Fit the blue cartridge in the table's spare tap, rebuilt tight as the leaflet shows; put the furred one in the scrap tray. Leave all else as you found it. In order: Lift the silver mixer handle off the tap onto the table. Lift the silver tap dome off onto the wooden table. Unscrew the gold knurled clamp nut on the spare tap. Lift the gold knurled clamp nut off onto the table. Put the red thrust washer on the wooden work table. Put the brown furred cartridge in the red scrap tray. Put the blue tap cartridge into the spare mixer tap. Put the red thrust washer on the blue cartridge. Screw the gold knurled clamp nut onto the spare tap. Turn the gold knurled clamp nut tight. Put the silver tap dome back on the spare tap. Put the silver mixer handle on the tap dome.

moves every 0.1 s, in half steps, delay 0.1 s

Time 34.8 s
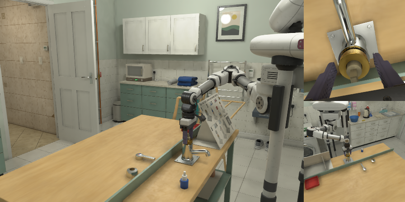C512 R547620554500600500449500414063e615538607

R500500500500500500460
R500500500500500500490
R500500500500500500490
R500500500500500500490
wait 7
R500500500500478500500
R500500500500452500500
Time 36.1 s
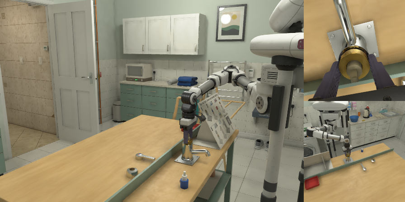C512 R547620554500600500449500414047e615538607

R500500500500424500500
R500500500499404502500
R500500500499394502500
R500500500499392502500
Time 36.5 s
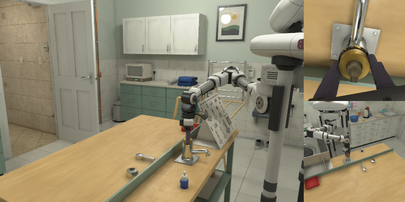C512 R547620554500600500495500400047e616539608

R500500500500392500500
R500500500498392499500
R500500500498390499500
R500500500498390499500
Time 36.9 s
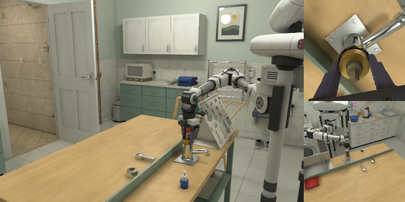C512 R547620554500600500566500425047e616542609

R500500500498392499500
R500500500498392499500
R500500500498392499500
R500500500500392500500
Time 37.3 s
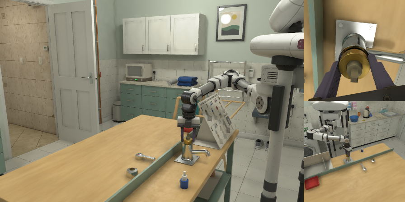C512 R547620554500600500600500492047e616544609

R500500500499392502500
R500500500499390502500e505520504
R498500499499390502500
R498500499499392502500
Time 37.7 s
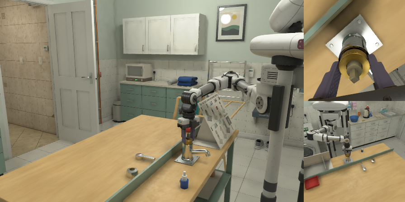C512 R547620554500600500577500563047e616547610

R498500499497392501500
R498500499497392501500
R498500499497392501500
R498500499497398501500
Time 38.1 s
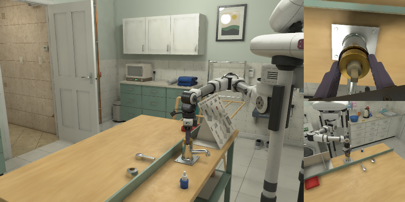C512 R547620554501600501512499599047e616549610

R498500499497434501500
R498500499497472501500
hold
hold
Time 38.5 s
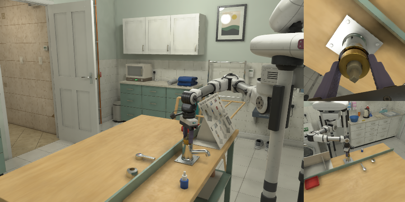C512 R547620554500600501464499593047e616550610

R498500499498502499510
hold
hold
hold
